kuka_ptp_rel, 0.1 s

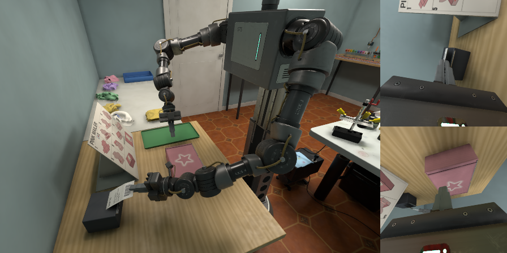R joints 76 27 -118 99 -24 -6 67, 470 -53 151, 5 57 -82, -100 8 0, 0. L joints 24 20 -33 61 -9 6 122, 695 204 124, 86 -45 -24, -25 4 -97, 0. Torso joints 904. Base. Camera 645 684 667, -29 -80 -53, -94 35 0

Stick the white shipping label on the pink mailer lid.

R: PTP_REL {A1 0.01, A2 -0.02, A3 0.00, A4 0.07, A5 -0.02, A6 -0.09, A7 0.04}
R: GRIP(0.4)
L: PTP_REL {A1 -3.97, A2 0.79, A3 0.50, A4 6.91, A5 1.29, A6 -3.60, A7 -0.59}
L: GRIP(2.2)
